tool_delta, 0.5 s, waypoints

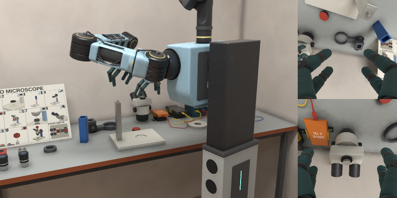R -13 412 1738, -21 91 36, -87 0 -50, 112, tips 19 -66 131, 19 66 131, -19 66 131, -19 -66 131. L -151 302 1525, -26 90 34, -80 0 -60, 54, tips 19 36 131, 19 -35 131, -19 -35 131, -19 35 131. Base. Camera 607, 0 25 97, 100 1 0

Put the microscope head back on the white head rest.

R430491514501499502500i500500500m500500500 L500501500500500500501t500500500i500500500m500500500r500501500 B500500500
